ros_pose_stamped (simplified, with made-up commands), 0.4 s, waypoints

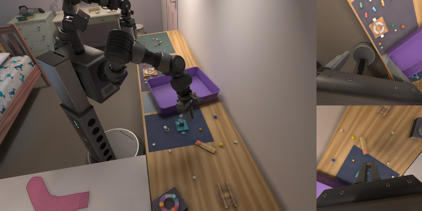R 90 -730 229, 0 -27 -96, -100 1 0, 11. L 457 -16 368, 0 0 -100, 0 -100 0, 110. Base. Camera -482 -1016 926, 55 47 -69, 59 -81 -8
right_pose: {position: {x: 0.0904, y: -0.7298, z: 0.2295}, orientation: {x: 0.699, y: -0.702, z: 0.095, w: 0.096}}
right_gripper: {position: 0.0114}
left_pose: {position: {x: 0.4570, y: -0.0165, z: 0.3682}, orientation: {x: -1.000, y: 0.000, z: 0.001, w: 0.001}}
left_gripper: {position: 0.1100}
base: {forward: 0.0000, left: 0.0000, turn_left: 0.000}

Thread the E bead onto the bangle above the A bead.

right_pose: {position: {x: 0.1666, y: -0.6446, z: 0.2397}, orientation: {x: 0.508, y: -0.851, z: 0.068, w: 0.113}}
right_gripper: {position: 0.0075}
left_pose: {position: {x: 0.4563, y: -0.0168, z: 0.3682}, orientation: {x: -1.000, y: 0.000, z: 0.001, w: 0.000}}
base: {forward: -0.0011, left: 0.0000, turn_left: 0.000}
